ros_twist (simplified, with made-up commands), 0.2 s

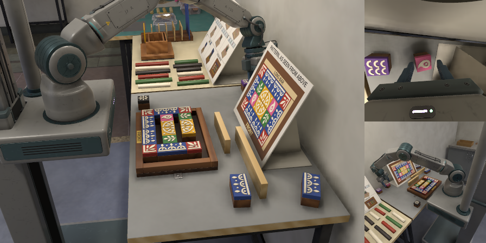R 682 183 52, 6 -29 -96, 20 -94 29, 58. Base. Camera 308 -972 640, 7 85 -52, 99 -10 -3

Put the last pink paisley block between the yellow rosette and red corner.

twist: {linear: {x: 0.001, y: 0.001, z: -0.053}, angular: {x: 0.00, y: 0.00, z: 0.00}}
gripper: {position: 0.058}
cmd_vel: {linear: {x: 0.000, y: 0.000}, angular: {z: 0.00}}
